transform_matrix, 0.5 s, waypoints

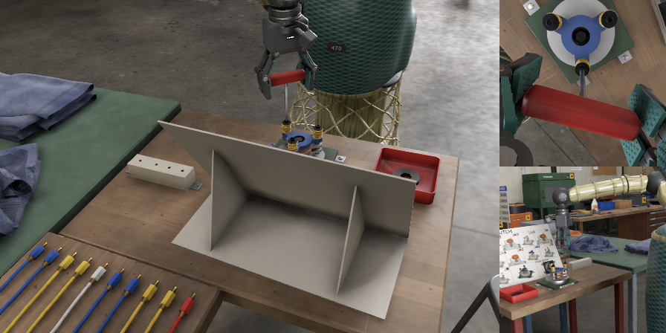R 723 8 196, 1 0 -100, 64 -77 0, 82. Camera 1534 290 658, -71 -34 -62, -38 92 -7
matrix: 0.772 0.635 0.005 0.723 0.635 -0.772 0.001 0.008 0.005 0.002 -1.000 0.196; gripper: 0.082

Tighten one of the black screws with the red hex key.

matrix: 0.877 0.480 0.008 0.723 0.481 -0.877 -0.004 0.008 0.005 0.007 -1.000 0.196; gripper: 0.073
